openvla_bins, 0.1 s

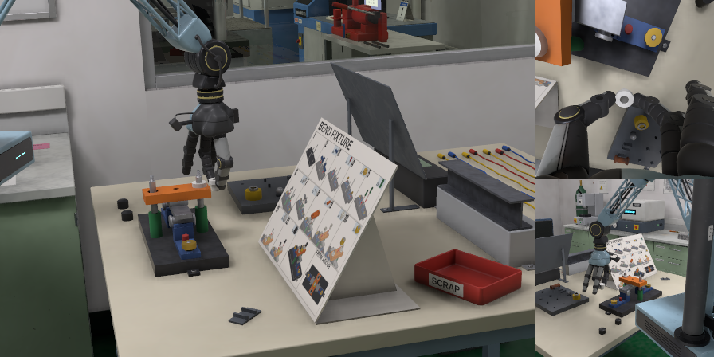R -120 -4 1972, 5 96 27, -46 -22 86, 26, tips 0 -27 176, 30 106 171, 0 23 178, -30 103 173. Base. Camera 642, -4 -96 -27

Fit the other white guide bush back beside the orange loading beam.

117 120 113 129 133 130 19 128 128 128 128 128 128 128 128 128 128 128 128 128 128 128
